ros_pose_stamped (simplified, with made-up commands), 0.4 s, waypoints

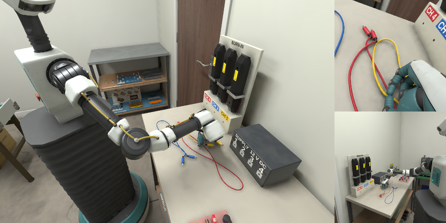R 409 -500 4, -10 15 -98, 82 57 1, 0, tips 18 36 107, 20 51 108, 6 44 67, -10 41 59, -21 40 53. Base. Camera -114 -837 660, 54 60 -59, 72 -69 -3
pose: {position: {x: 0.4090, y: -0.5002, z: 0.0039}, orientation: {x: -0.464, y: -0.881, z: -0.046, w: 0.079}}
gripper: {position: 0.0000}
thumb: {thumb_x: 0.0178, thumb_y: 0.0361, thumb_z: 0.1067}
index: {index_x: 0.0204, index_y: 0.0506, index_z: 0.1084}
middle: {middle_x: 0.0065, middle_y: 0.0439, middle_z: 0.0665}
ring: {ring_x: -0.0099, ring_y: 0.0415, ring_z: 0.0589}
little: {little_x: -0.0213, little_y: 0.0405, little_z: 0.0535}
base: {forward: 0.0000, left: 0.0000, turn_left: 0.000}

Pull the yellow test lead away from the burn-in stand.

pose: {position: {x: 0.4090, y: -0.5003, z: 0.0039}, orientation: {x: -0.464, y: -0.881, z: -0.046, w: 0.079}}
gripper: {position: 0.0075}
thumb: {thumb_x: 0.0178, thumb_y: 0.0292, thumb_z: 0.1064}
index: {index_x: 0.0181, index_y: 0.0640, index_z: 0.1080}
middle: {middle_x: 0.0065, middle_y: 0.0439, middle_z: 0.0733}
ring: {ring_x: -0.0099, ring_y: 0.0404, ring_z: 0.0646}
little: {little_x: -0.0215, little_y: 0.0404, little_z: 0.0571}
